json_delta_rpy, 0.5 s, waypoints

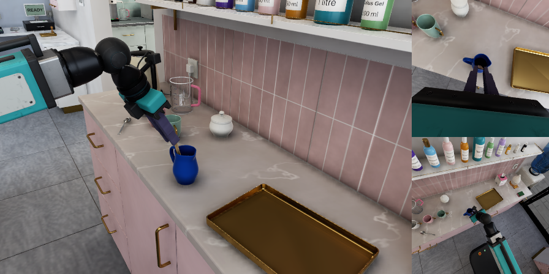R 713 23 1034, 50 6 -87, 18 -98 3, 17. Camera 386 -646 1413, 49 75 -45, 84 -54 1

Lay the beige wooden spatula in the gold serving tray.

{"arm": {"position": {"x": 6.3, "y": -7.3, "z": 115.7}, "rotation": {"roll": -2.9, "pitch": 3.0, "yaw": 1.9}, "grip": 0.08}}
